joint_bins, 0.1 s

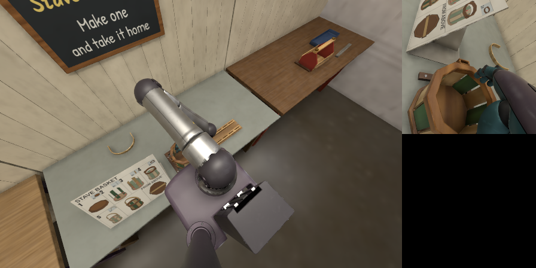R joints -5 83 -34 122 -64 -79 -7, 319 -43 156, 4 1 -100, 49 87 3, 96, tips 15 -28 113, 21 121 114, 4 121 116, -13 122 112, -29 118 91. Torso joints 967. Base. Camera -7 114 1033, 37 -29 -88, -61 -79 0

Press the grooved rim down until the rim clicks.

126 130 131 124 130 132 131 255 128 136 132 128 124 130 128 125 129 128 128 128 128 128 128 128 128 128 128
